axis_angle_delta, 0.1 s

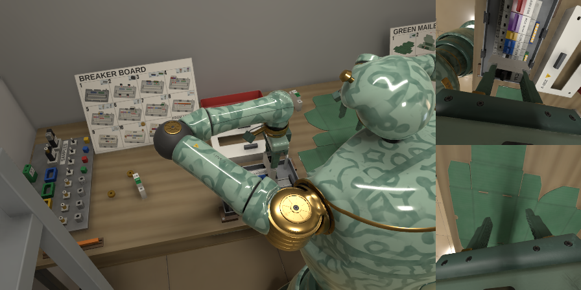R 362 -251 953, -1 0 -100, 100 6 -1, 64. L 357 76 965, 1 1 -100, 95 -31 1, 44. Base. Camera -158 508 1761, 60 -30 -74, -49 -87 -5

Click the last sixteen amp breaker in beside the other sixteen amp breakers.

right position: 0.0 0.0 0.0; rotation: 1.00 -0.06 0.00 0.1
left position: -0.8 -3.9 -0.6; rotation: -1.00 -0.04 0.01 0.5; gripper: 3.3
base: 0.0 0.0 0.0
